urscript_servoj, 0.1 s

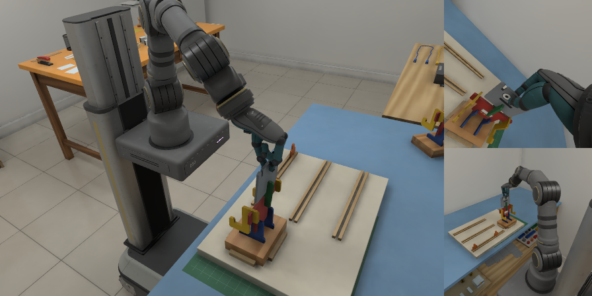R joints 33 16 -2 84 28 49 -44, 518 -226 231, 5 0 -100, 100 -5 5, 0, tips 13 31 105, 14 44 106, 5 37 55. Torso joints 466. Base. Camera 707 -646 586, -47 68 -56, 84 54 -5
servoj([0.5686, 0.2726, -0.0375, 1.4576, 0.4814, 0.8568, -0.7652])
rq_move(255)
set_thumb([0.013, 0.031, 0.105])
set_index([0.014, 0.044, 0.106])
set_middle([0.005, 0.037, 0.055])
set_torso([0.466])
set_base([0.000, 0.000, 0.0000])

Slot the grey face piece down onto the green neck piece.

servoj([0.5657, 0.2908, -0.0353, 1.4377, 0.4834, 0.8568, -0.7645])
rq_move(254)
set_thumb([0.015, 0.039, 0.102])
set_index([0.016, 0.036, 0.103])
set_middle([0.005, 0.037, 0.054])
set_base([0.000, 0.000, -0.0001])
